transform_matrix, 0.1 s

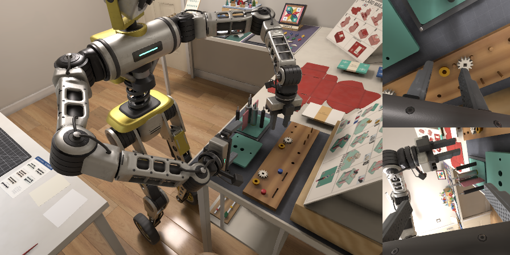R 445 36 186, -12 98 -17, 2 -17 -99, 110. L 468 277 104, -1 0 -100, 55 83 0, 40. Base. Camera 763 -420 715, -57 50 -65, 71 70 -8
right matrix: 0.992 0.021 -0.123 0.445 0.125 -0.171 0.977 0.036 0.000 -0.985 -0.173 0.186; gripper: 0.110
left matrix: -0.834 0.552 -0.010 0.468 0.552 0.834 0.002 0.277 0.010 -0.004 -1.000 0.104; gripper: 0.040
base: 0.000 0.000 0.000

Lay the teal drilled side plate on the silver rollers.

right matrix: 0.992 0.021 -0.121 0.445 0.123 -0.169 0.978 0.036 0.000 -0.985 -0.171 0.186
left matrix: -0.695 0.719 0.002 0.497 0.719 0.695 -0.001 0.264 -0.002 0.001 -1.000 0.080
